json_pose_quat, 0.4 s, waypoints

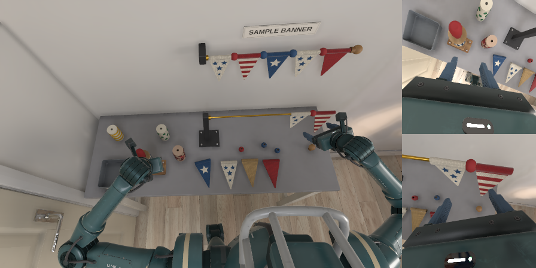R 497 -277 203, 66 9 -75, 31 -94 16, 86. L 364 363 243, 35 7 -94, 19 -98 0, 52. Base. Camera 136 146 990, 42 4 -91, -2 -100 -5
{"right": {"position": [0.497, -0.277, 0.203], "rotation": [0.017, 0.918, 0.177, 0.354], "gripper": 0.086}, "left": {"position": [0.364, 0.363, 0.243], "rotation": [0.016, -0.979, -0.095, -0.179], "gripper": 0.052}, "base": [0.000, 0.000, 0.000]}

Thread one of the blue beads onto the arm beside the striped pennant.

{"right": {"position": [0.465, -0.183, 0.085], "rotation": [-0.008, 0.974, 0.075, 0.213]}}
